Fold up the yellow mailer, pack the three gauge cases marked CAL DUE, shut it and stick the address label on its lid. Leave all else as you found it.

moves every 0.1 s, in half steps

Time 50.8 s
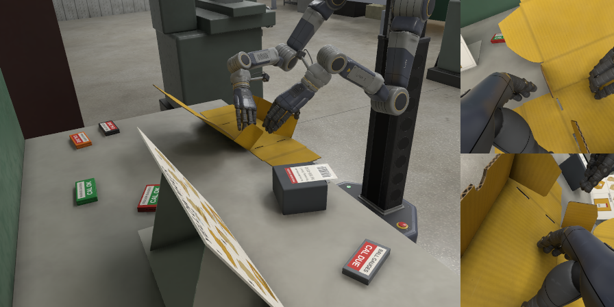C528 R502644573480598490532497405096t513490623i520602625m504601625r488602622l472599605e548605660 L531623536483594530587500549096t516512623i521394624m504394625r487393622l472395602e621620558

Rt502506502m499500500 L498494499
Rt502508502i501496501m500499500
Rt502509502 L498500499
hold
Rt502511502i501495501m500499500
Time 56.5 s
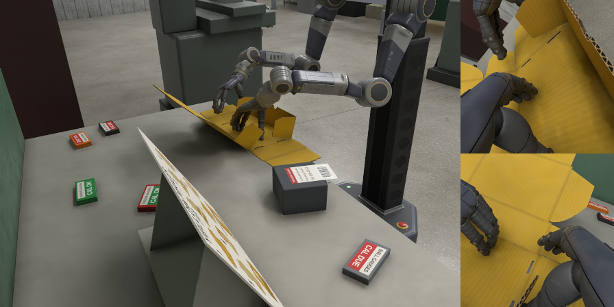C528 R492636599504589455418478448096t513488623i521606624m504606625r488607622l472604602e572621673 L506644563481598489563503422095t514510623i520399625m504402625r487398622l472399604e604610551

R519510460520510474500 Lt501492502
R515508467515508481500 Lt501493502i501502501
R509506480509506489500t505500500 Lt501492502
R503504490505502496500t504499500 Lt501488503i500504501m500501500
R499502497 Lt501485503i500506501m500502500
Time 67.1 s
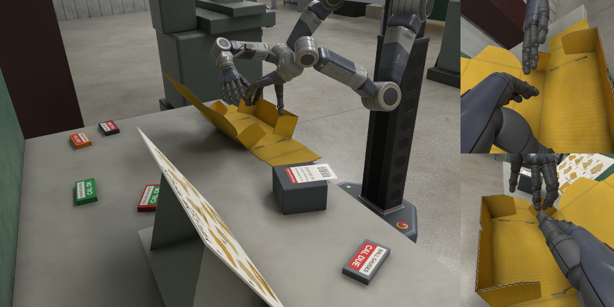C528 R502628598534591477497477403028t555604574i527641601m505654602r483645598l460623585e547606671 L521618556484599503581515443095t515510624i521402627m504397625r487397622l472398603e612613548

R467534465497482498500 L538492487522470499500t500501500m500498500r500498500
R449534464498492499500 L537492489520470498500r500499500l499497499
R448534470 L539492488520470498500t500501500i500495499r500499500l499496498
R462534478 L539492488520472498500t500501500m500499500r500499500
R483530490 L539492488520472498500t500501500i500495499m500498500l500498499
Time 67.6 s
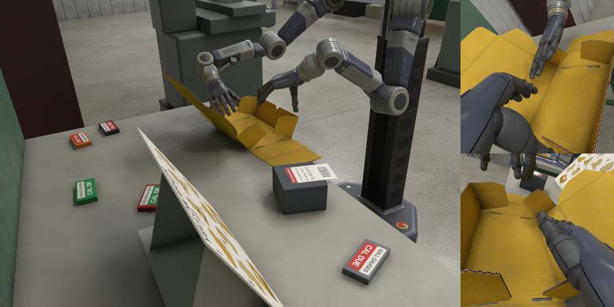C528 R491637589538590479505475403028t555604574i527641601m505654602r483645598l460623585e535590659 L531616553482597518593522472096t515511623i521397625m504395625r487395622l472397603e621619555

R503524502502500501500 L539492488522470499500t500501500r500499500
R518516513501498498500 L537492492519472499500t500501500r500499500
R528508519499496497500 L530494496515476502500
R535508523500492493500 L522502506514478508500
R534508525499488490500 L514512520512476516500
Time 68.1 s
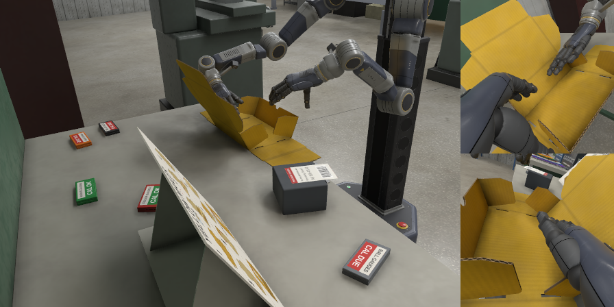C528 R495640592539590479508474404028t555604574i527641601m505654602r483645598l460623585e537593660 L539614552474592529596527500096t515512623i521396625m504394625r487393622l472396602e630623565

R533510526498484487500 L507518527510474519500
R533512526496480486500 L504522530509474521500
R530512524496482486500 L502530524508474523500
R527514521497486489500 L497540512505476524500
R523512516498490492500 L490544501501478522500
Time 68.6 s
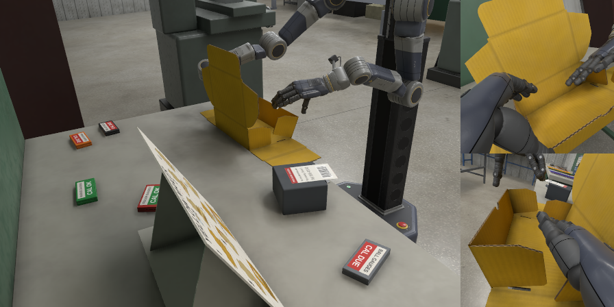C528 R501641597548586482521469407028t555604574i527641601m505654602r483645598l460623585e536593660 L539621558449582526586545525096t515512623i521396625m504394625r487393622l472396602e647623587

R516508509 L481544489497482517500
L472534481497488510500
R510506503 L466518478
L467506481499498502500
Rl499499500 L478502487
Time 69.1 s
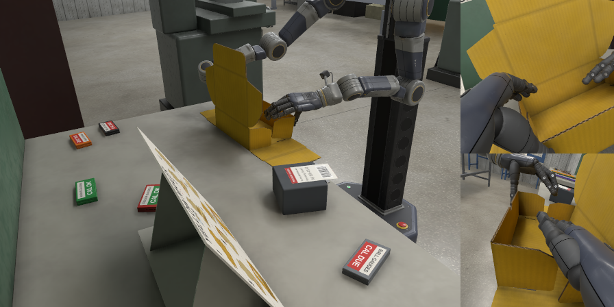C528 R503641598549585482522468408028t555604574i527641601m505654602r483645598l460623585e536593661 L531629553440578519579552532096t515512623i521396625m504394625r487393622l472396602e648623587

R505510503499500502500 L490500494
R503518502495500513500 L497498498
R500524500491500520500l500501500 L500498500
R500528500490500522500l500501499
R500532500493500517500l501500500
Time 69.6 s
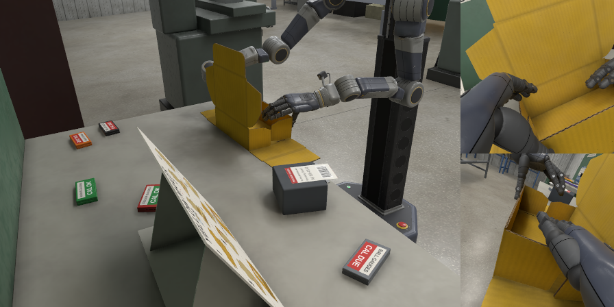C528 R501644597535590475528465411028t555604574i527641601m505654602r483645598l459623585e540599664 L530629552440578519579553532096t515513623i521396625m504394625r487393622l472396602e646624585

R506534501
R511536504l501499501
R513538505l500499502
Rl500499502
R513536505t502499501l500500501
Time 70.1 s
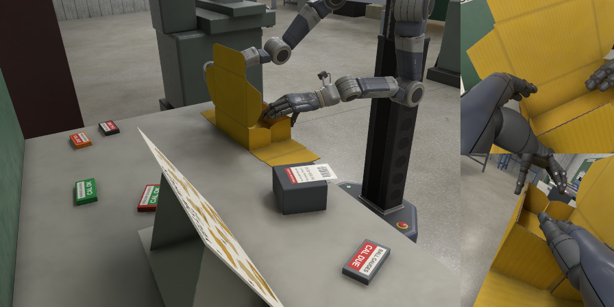C528 R500646597530591472530464412028t554605574i527641601m505654602r483645598l460622586e541599664 L530628552440578519579553532096t515512623i521396625m504394625r487393622l472396602e646624585

Rl500500499
R515536506506500490500t503499501l500499500
Rt502499500l500500499
Rt503499500
Rt500500501l499503496
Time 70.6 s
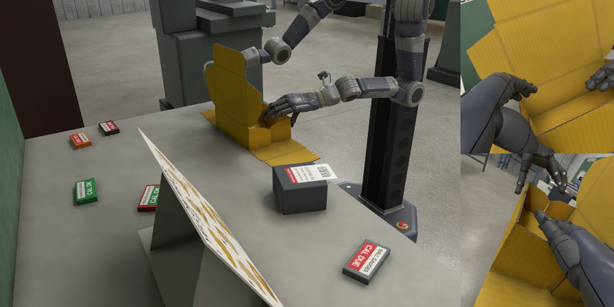C528 R500646597529592473530464412030t558603574i527641601m505654602r483645598l461621588e541599664 L530628552440578519579553532096t515512623i521396625m504394625r487393622l472396602e646624585

Rt501500500l499503496 L505500503
Rt500500501l499503495 L523496509
L544492507500502500500
Rl499502495 L566488494501502498500
Rt499500500 L579488472
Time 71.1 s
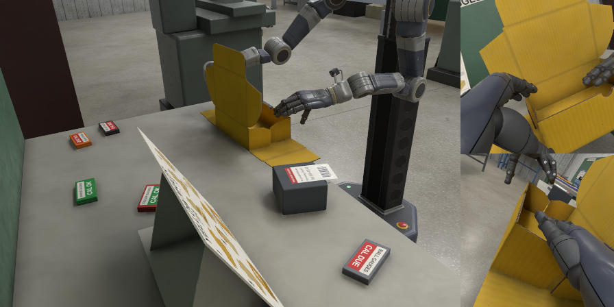C528 R500646597530592473530464412029t557603575i527641601m505654602r483645598l460623585e541599664 L542626552440578520579552532096t515512623i521396625m504394625r487393622l472396602e651622592

Rt498501500l500501496 L581490448502502497500
Rt498501500 L576504440498506499500t500499500i500499500m500501500r500501500
L567532449491514508500
Rt500499500 L557558461485520514500t500498501i500501500m500502500r500502500l500501501
Rt501499500 L547568471482522519500i500501500
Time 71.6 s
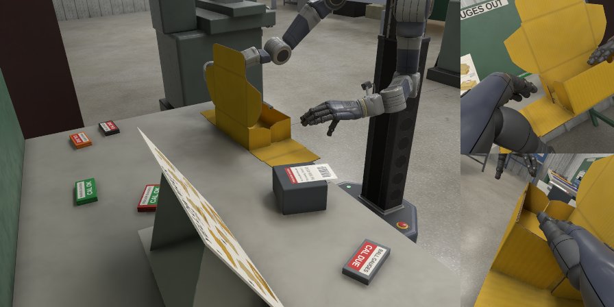C528 R500646597530591473530464412028t554604574i527641600m505654602r483645598l460624582e541599664 L561634540437575520578560519096t515510623i521397625m504395625r487395622l472396603e650621598

Rt500499500l500500501 L539572476481524521500t500498501m500502500r500502500l500502501
L538572478481524521500
Rt502499500l500499502 L537572480481522521500t500498501i500502501m501500500r500502500l500501501
Rt504499500 L537572480482522519500t500499500m500502500
Rt505499500l500499502 L530578480483522518500t500498501i500503501m500501500r500502500l500501501
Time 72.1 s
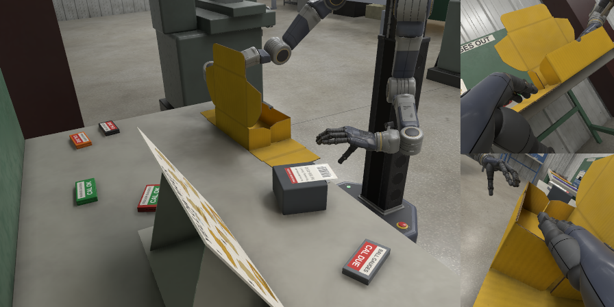C528 R500646597530591473530464412029t555604574i527641600m505654602r483645598l460623583e541599664 L571653535427564522564576491095t515508624i521398626m504397625r487398622l472399604e643623590

L513590478485518514500t500494501i500505501m500502500r500501500
Rt501500500l500499502 L490586478491512508500t499500500i500500499
R513536505l500499502 L465562477i500498499
Rl500499502 L449534473
Rt499500501 L445504471t500501500i500499500
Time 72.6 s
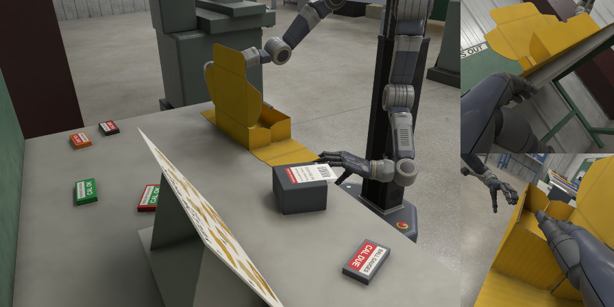C528 R500646597529592472530464412029t558603574i527641600m505654602r483645598l460622586e541599664 L564668528424561524558579482094t515507624i521399625m504398625r487398622l472399604e634624572

L456474477
Rt498500501l500500499 L480446486
Rt496501501l500500499 L496432491498502499500t500499500i500502500r500503500l500502501
L498432492498506496500t500490502i500507501m500503500
Rl500500501 L491434492498510492500t501480503i500511502m500506500r500505500l500504502
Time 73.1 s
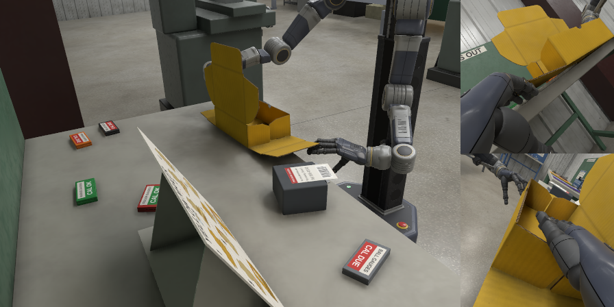C528 R499646597530591472530464412029t556604574i527641600m505654602r483645598l460622585e541599664 L561655524426563525559578480089t515505625i521402626m505400625r487401622l472400605e633624572

Rt498500500l500499501 L487434495497512489500t501469501i500516502m500509500r500503500
Rl500501500 L482434499495514488500t501477500r500505500l500504502
L476430502494520487500t501479497i500512500m500506500e490496466
Ri500500499 L470430504493524484500t499514498i500503498m499508500r500510500l500508503
Rt502500501 L467434504489524482500t499521498i500492498m499501500r500506500l500504502
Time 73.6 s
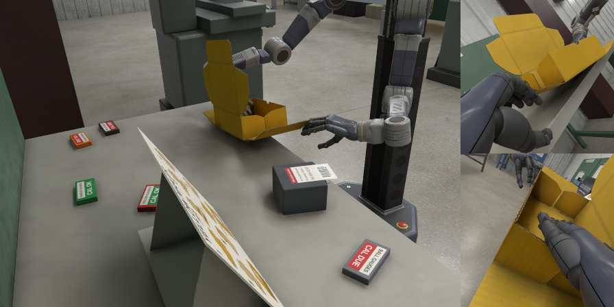C528 R499646597529591472529463412028t554604574i527640602m505654602r483645598l460623585e541599664 L555635524441574533564567464048t516480626i521420626m504415626r488411622l472408608e630623565

Ri500500499l500499501 L464442509488524481500t499518499i500493499m500501500r500508500l500505502
Ri500504495 L464450509487522479500t500509499i500493499m500496499r500502500l500499500
Rt498501500 L463456508484522477500t500502500i500499500m500499500r500501500l500501500
Rt498501500l500500499 L461460512481522477500m500499500l500499500
Rl500501498 L462464513482522480500t500497500i500501500m500501500r500498500l500499500
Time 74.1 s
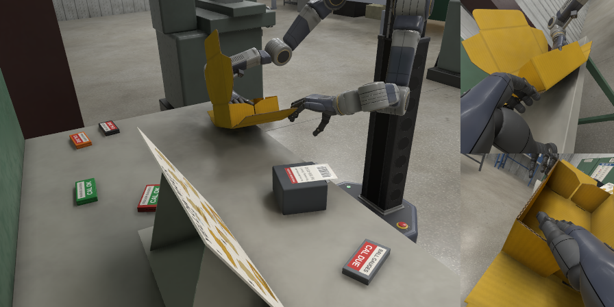C528 R499646597528591471528463412028t555604575i526640601m505654602r483645598l460622586e542600665 L547622526464588530566547442067t515494625i521412626m504412625r488420621l473414610e621617551

L465472517485520482500t500492500i500504500m500502500r500494500
Rl500501499 L469484517487516486500t501487500i500506500m500504500
L482494511493508492500t500502500i500500499m500501500
Li500498500m500499500r499493500
Lr498492500
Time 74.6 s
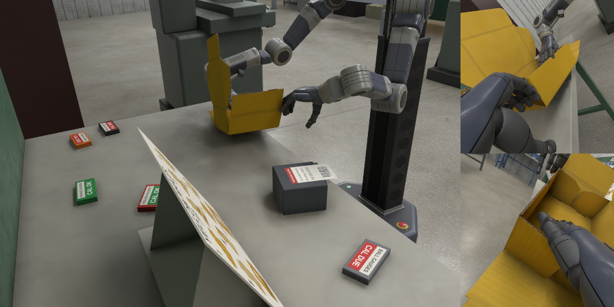C528 R500646597529592472529463411028t554605574i526640601m505654602r483645598l460623584e541600664 L543618528474593527564537433062t515491625i521414625m504414625r489417621l472411609e615613545

L496504502r498492500
Rt501499501 Lr498492500
Rl501500501
Rt502499501
hold
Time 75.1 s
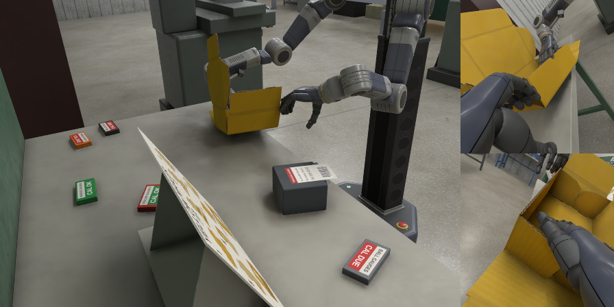C528 R499646597529592472529464411028t556604574i526640601m505654602r483645598l461623585e541600664 L543618528474593527564537433064t515493625i521414626m504413625r487412622l472411609e615613545

Rt502499500l500498502 L498506499
Rt500499500l500497503 L507512492
Rt501499501l500498502 L513518485
Rl500501499 L520522482
Rt502499501 L524520479r500501500l500499500
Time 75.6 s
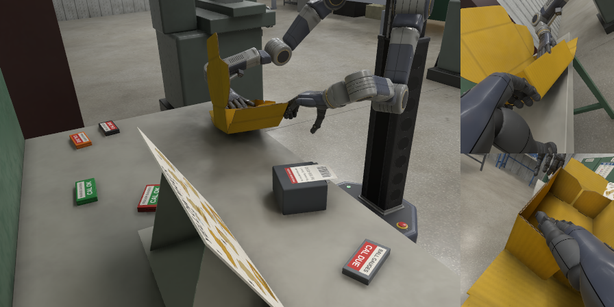C528 R499646597529592472529463412029t557603575i526640601m505654602r483645598l461622587e541600664 L546621525474593527564537433064t515493625i521414626m504413625r486409621l472411609e617613545

Rt499500500l499501498 L529518478r501504500
L532518477502500501500l500501500
Rl499501498 L530518476506496506500l500500499
Rt499500500 L525518473511492513500
Rt501500500 L513520473517488519500l499496499
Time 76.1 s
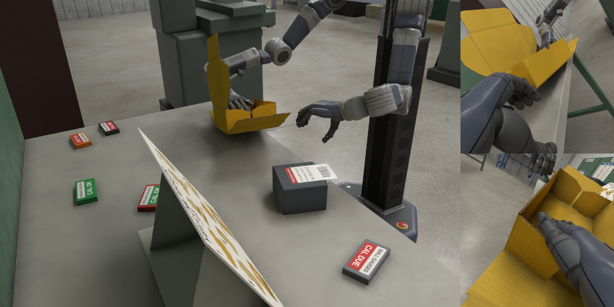C528 R499646597529592472529463412029t555604574i526640601m505654602r483645598l460623584e541600664 L554626518466589531564546438064t515493625i521414626m504413625r487412621l473414610e620615545

L502520473521486524500
L496520475520486525500
Rl501500500 L496520475520486525500l500499500
Rt499500500 L495520476523486525500l500501500
Rt498500500l501499501 L494518478519486523500
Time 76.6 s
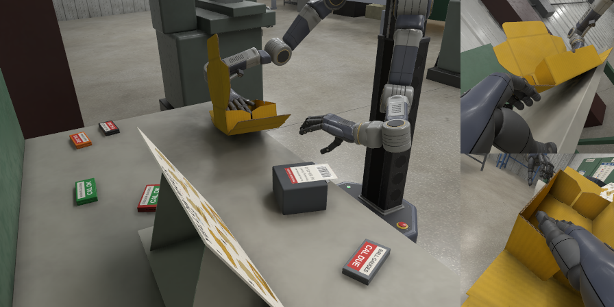C528 R499646597529592472530464412029t556604574i526640601m505654602r483645598l460623584e541600664 L552631512442570542557571459064t515493625i521414626m504413625r487412621l472411609e622616546

Rl500500501 L495512485513490514500
Rt498501500 L497506494506496506500
Rt500500501 L498502499501498503500
Rl499500499
Rl499500500 L499500502500500500500
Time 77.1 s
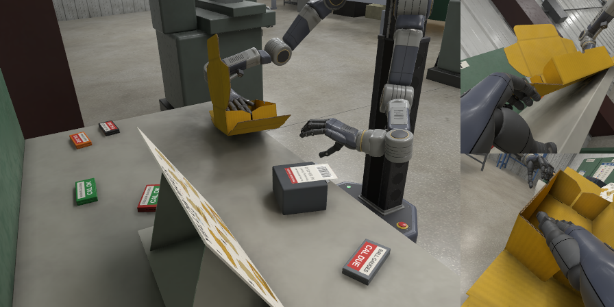C528 R499646597529592472530464412029t555604574i526640601m505654602r483645598l460623585e541600664 L552632510437565542554576464064t515493625i521414626m504413625r487412621l472411609e622616546

Rt500500501l500500499 L497500501
Rl500499501
Rt499500500l501497503 L497498498t500499500r500502500l500501500
Rt499500500l500500499 L492486486499494497500t500493500i500503500m500502500
Rt498501500l500502496 L485474475499488497500t500497500m500503500r500504500l500503500
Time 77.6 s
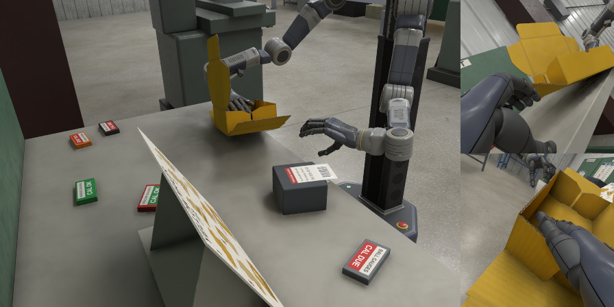C528 R499646597529592472530464412029t556604574i526640601m505654602r483645598l461620589e541600664 L551629508436566540556575465060t515489625i521415626m504414625r487414621l472412609e622615546

Rl499503495 L475468472499486497500t500492500i500504500m500503500
Rl499503495 L466470471499488497500t500501500i500501500m500501500r500501500
Rl499503495 L460480477498494499500m500501500
Rt499500500l500503494 L461492484t500503500r500501500
Rl500503494 L464498491498498499500r500501500
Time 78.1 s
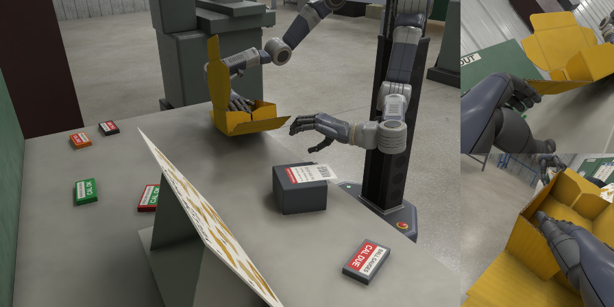C528 R499646597529592472530464412029t556604574i526641601m505654602r483645598l460622587e541600664 L541624501435567535559574468057t515489625i521417626m504417625r487416621l472415609e618612541

R514532504t498501500l499503493 L470504492t500499500r500502500l500502500
R517532498l499503493 L483520493t500493500i500504500m500502500r500502500
R517532494 L495532493498500496500t500497500m500504500r500503500l500503500
R517534491l499502496 L500538493t500492499i500505500
R518534492t499500501l500501499 L499532495498502496500t500501500i500501500
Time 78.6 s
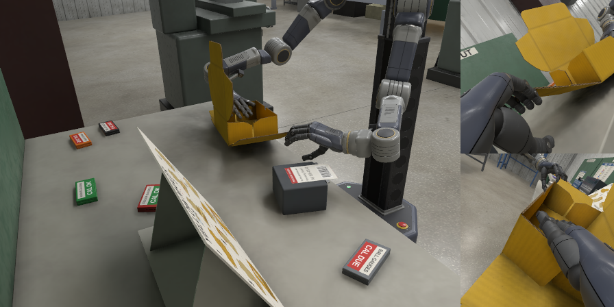C528 R500646594529592472530464412028t556604574i526641601m505654602r483645598l459626579e541599663 L539631499436569535560573468047t515483624i521422626m504420625r488420621l472418609e616609539

R517536494 L496522502496504495500
R517538494l500499502 L494510510497506494500t500504500i500498500m500499500l500499500
R517540494t500499501l500499502 L489500519495510493500i500497500
R518540497l500499503 L488492521495514493500r500499500
R518540497t499500500 L491494516497510494500
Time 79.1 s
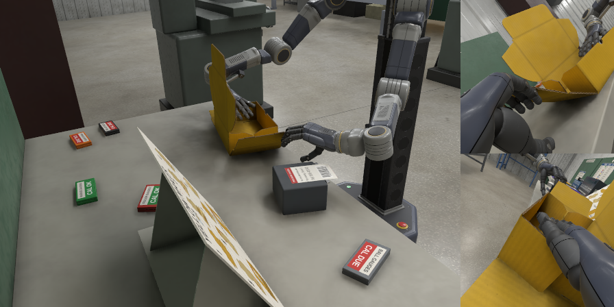C528 R500646592529591472530463412029t554604575i526641601m505654602r483645598l459625581e541599661 L537632503443574537561568459052t515486624i521420626m504420625r488420621l472417609e614607537

Rt501500500l500499502 L496498507498504496500
Rt500500499l501498503
Rt502499500
Rl500500501 Li500499499
Rl500499501 L497500501
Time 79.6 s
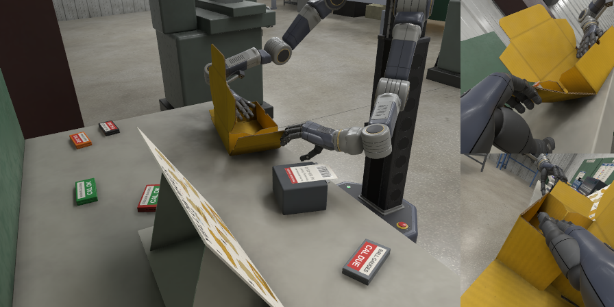C528 R501646591529591472530463412028t554604574i526641601m505654602r483645598l460624584e541598661 L537632503444574537562567458052t515486624i521420625m504420625r487419621l472417609e614607537

Rl500499501
hold
hold
R517540507 L499498502i500499501
hold
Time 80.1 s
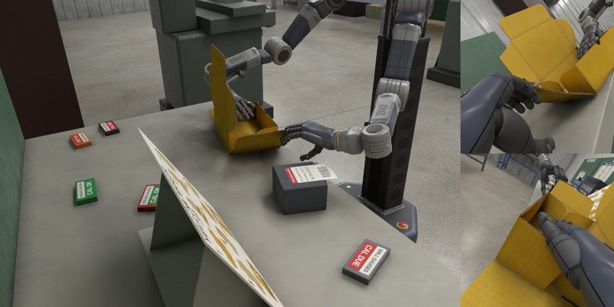C528 R501646591529592472530464412028t554604574i526641600m505654602r483645598l460623585e541598660 L537632503444574537562567458052t515486624i521419625m504420625r487419621l472417609e614607537

hold
L490488510498512496500t500502500i501498500m500499500r500499500l500498500
L480476518493524492500t500503500i501496500m500497500r500497500l500497500
L472470521489528487500t500503500
L469470521486528485500t500503500i500495500m500497500r500497500l501497500
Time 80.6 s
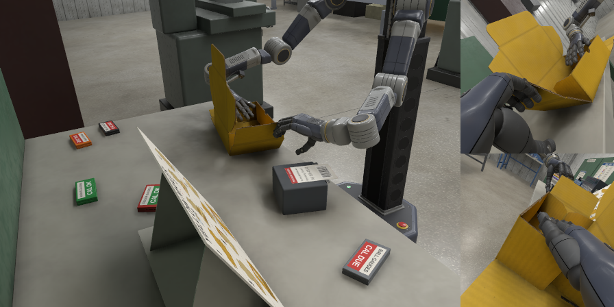C528 R501646591529592472530464412028t554604574i526641600m505654602r483645598l460623585e541598660 L533627507456580541558560445058t515489624i522416626m504417625r487416621l472414609e610602533

L468470523484530484500m500498500r500498500
L470474524481528485500t500503500i499496499m500497500r500497500l501499500
Rt502499500 L468476523481526485500i499496499l500499500
L467478520480524486500t500502500
L476482514485518489500i500497500l500499500
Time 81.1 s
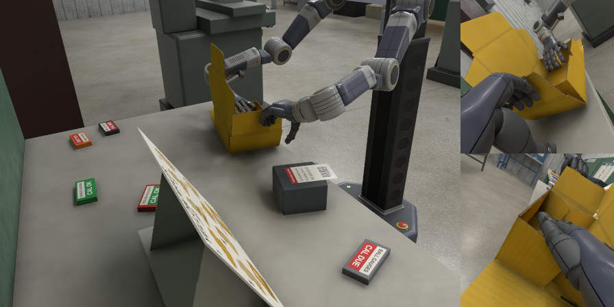C528 R500646590529592472530464412028t554604574i526641600m505654602r483645598l460623585e541598661 L526620512477591535549541423064t515492624i521412625m504415625r487413621l473411609e599588527

Rt503499500 L484492512491512492500
Li500501500m500498500
Rt503499500 L496502507497502498500i500502500
Lm500497500
Rt501499500 L497504505
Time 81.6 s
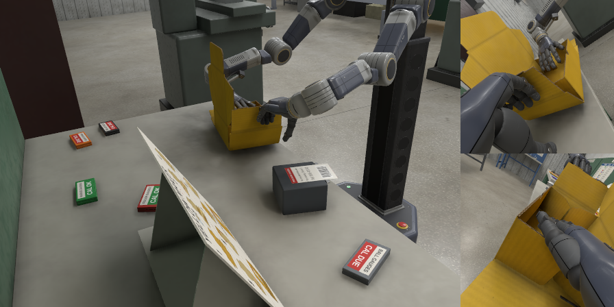C528 R500646590528592472530463412029t556604574i526641600m505654602r483645598l460623585e541599661 L525619512481592533547538420064t515493624i521413625m503414626r487413621l473411609e596584526

hold
R519542507 L497510498m501497499
R520542505 L499516490
R521542503t501500500 L502518485
R520542502i500500499 L503516483
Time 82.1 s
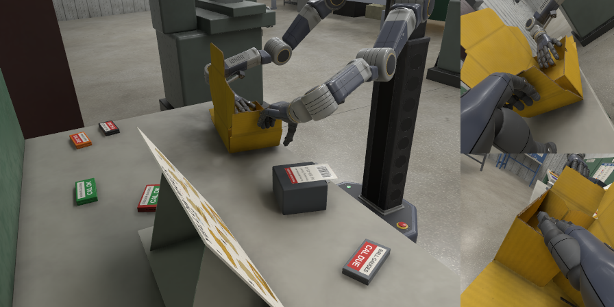C528 R500646590529592472530463412029t554604574i526641600m505654602r483645598l460623585e541599660 L525622510481593533546538420065t515493624i521413625m504413625r487413621l473411609e595580525

L502508489m500498500
R519540507t499500500i500500499
Ri501504495
hold
Lm500499500
Rt501500501 L501502503 B500501499
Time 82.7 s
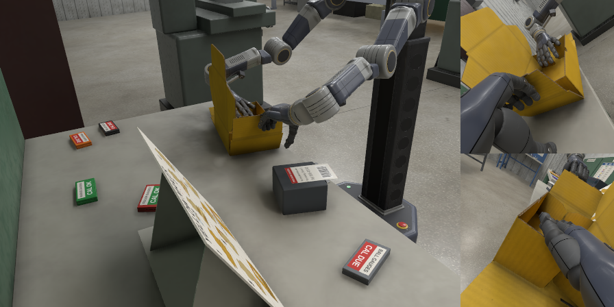C528 R501646589529592472530464412027t551605573i527640601m505654602r483645598l460623585e541598660 L526623509481593533547538420065t515493624i521413625m504412625r487413621l473411609e595578524

R519540511507498488500 L501502505 B501503498
Rt500500501 L503500506500498500500m500500501 B501505496
R519540511507496488500t498500501i500503496 L505502507 B502506495
R519540511t498500501 L508502507500498500500 B502508494
R518540513507496488500 L508502509498498499500 B502509492
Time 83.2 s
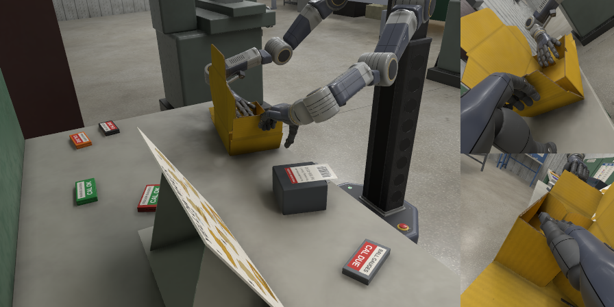C528 R501646589529592472530463412027t552605574i526640601m505654602r483645598l460623585e541598659 L526623509481593533547538420065t515493624i521413625m504413626r487413621l473411609e596584523

R520540514507496488500t499500500 L510502510498496499500 B503511491
R520540514507494488500 L512502511500496500500 B504512490
R519540515507494488500t499500500 L514502512500496500500 B504513489
R520540516507494488500t498500500 L514502512500496500500 B503514489
R519540518507494488500t498500501 L514502515500496500500m500500499 B504515488
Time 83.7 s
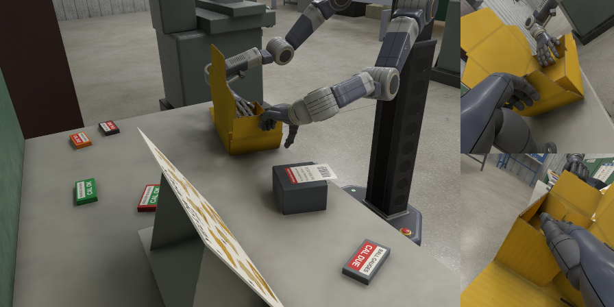C528 R501646589528592472530463412027t550606574i526640601m505654602r483645598l460623585e543597656 L526623509481593532547538420065t515493624i521413625m504413626r487413621l473411609e598594522

R519540518507494488500t499500501 L514500515500496500500e523526509 B504515487
R520540516507494488500 L514500515499496497500 B504515487
R519540518507494488500 L514502515499496497500 B504516488
R521540519507494488500 L514502515500496500500m500498500 B504515488
R520540516507494488500 L513502514500496500500 B504515488
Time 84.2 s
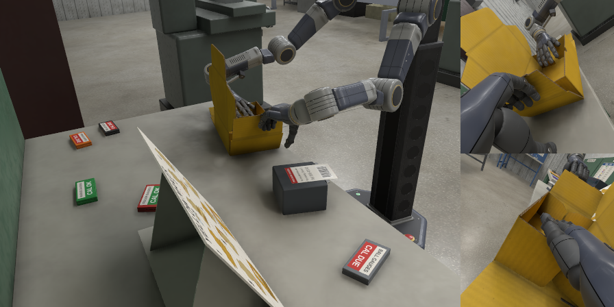C528 R501646590528592472530464412026t549606574i526640601m505654602r483645598l460623585e544596651 L526623509481593533546538420064t515493624i521413625m504414625r487413621l473411609e599601518

R520540516507494488500 L513500514500496500500 B504514488
R520540516 L513500514498496499500m501498500 B504513489
R520540516505496487500 L511502513498496499500 B504512490
R520540516505496487500t500499501 L508502514 B503511491
R520540514507496488500 L506502510500498500500m500498500 B502509492
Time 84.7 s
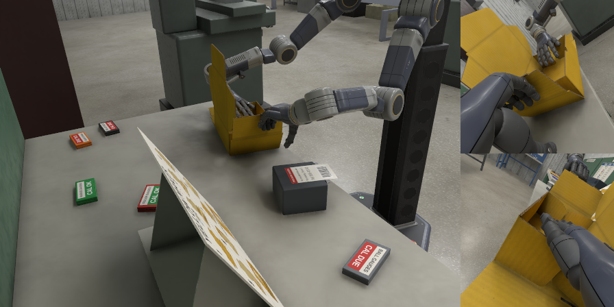C528 R501646590528592472530464412026t549606574i526640601m505654602r483645598l460623585e545595648 L526623509481593533546538420064t515493624i521413625m504414625r487413621l473411609e600606516

R520540514 L506502510 B502508494
R520540514505496487500t501500501 L504500509498498499500 B502506495
Rt500500501 L500500507 B501504496
R519540511 L499502506 B501503498
Rt501499501
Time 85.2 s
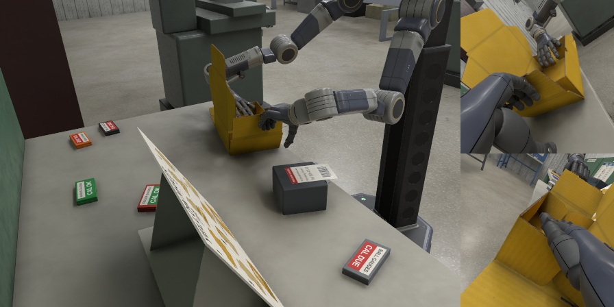C528 R501646590528592472530464412027t550606574i526640601m505654602r483645598l460623585e545594646 L526623509480592533546538420065t515493624i521413625m504413625r487413621l473411609e600608515

Rt501499501l499500500 L496502502
hold
Rt500499501
hold
Rt501499501l501500501
